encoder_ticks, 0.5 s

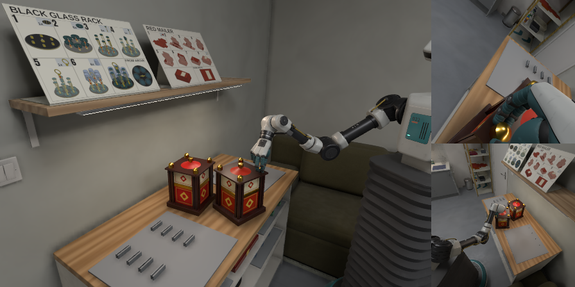R joints 45 15 80 37 -96 -36, 602 -271 238, 0 -1 -100, 75 66 -1, 17, tips 15 31 124, 24 62 125, 6 65 125, -9 41 57, -21 40 52. Torso joints 443. Base. Camera 1091 668 724, -25 -91 -33, -96 27 0
2556,2219,2954,2474,957,1642,17,15,31,124,24,62,125,6,65,125,-9,41,57,-21,40,52,443,0,0,2048

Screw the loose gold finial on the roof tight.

2492,2047,3020,1885,1025,2265,2,15,45,120,23,56,123,6,59,123,-10,44,55,-22,42,51,443,0,0,2048
